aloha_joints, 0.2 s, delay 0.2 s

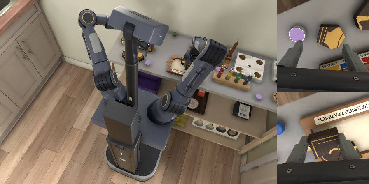R joints -14 21 -14 110 -19 52 25, 419 -223 980, 0 0 -100, 20 98 0, 55. L joints 26 41 62 107 -55 75 34, 420 120 990, 0 -1 -100, 42 91 -1, 74. Torso joints 537. Base. Camera -478 -198 2045, 48 18 -86, 36 -93 1
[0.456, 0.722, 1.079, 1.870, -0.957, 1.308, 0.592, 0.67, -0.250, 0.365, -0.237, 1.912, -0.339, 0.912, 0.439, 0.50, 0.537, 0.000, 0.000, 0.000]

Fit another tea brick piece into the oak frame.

[0.747, 0.532, 1.062, 1.967, -0.872, 1.195, 0.793, 0.67, -0.249, 0.373, -0.237, 1.905, -0.336, 0.908, 0.438, 0.44, 0.536, 0.000, 0.000, 0.000]
